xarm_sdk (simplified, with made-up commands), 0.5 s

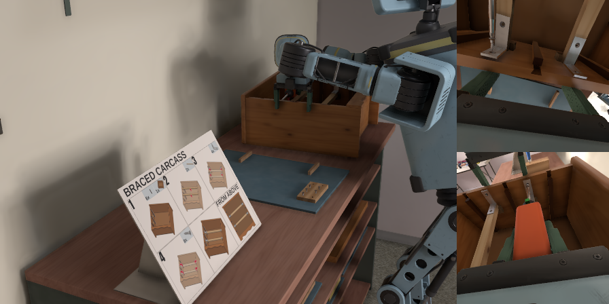R 623 -169 178, -17 90 -40, 98 19 0, 42. L 522 19 175, -1 0 -100, -98 -19 1, 110. Base. Camera -386 1723 750, 54 -76 -36, -82 -57 -2
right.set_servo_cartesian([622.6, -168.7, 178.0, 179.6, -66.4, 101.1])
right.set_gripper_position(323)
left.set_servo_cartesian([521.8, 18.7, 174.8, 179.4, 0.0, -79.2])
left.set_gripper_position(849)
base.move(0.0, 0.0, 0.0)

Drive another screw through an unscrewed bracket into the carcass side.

right.set_servo_cartesian([622.2, -164.7, 180.1, 179.5, -66.5, 101.4])
right.set_gripper_position(247)
left.set_servo_cartesian([521.8, 16.6, 175.1, 179.4, -0.3, -79.0])
